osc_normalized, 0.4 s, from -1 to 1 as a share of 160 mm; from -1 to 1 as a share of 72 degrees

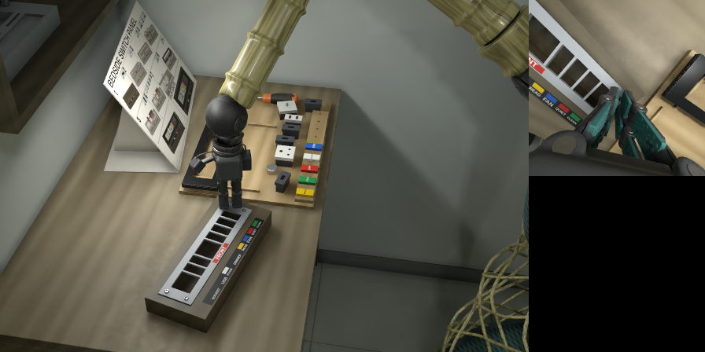R 721 -402 847, 0 0 -100, -26 -96 0, 8. Base. Camera 1052 649 1868, -28 -70 -65, -93 36 0

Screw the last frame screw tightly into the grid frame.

[0.006, 0.025, -0.013, 0.000, -0.001, -0.317, 1.00, 0.000, 0.000, 0.000]
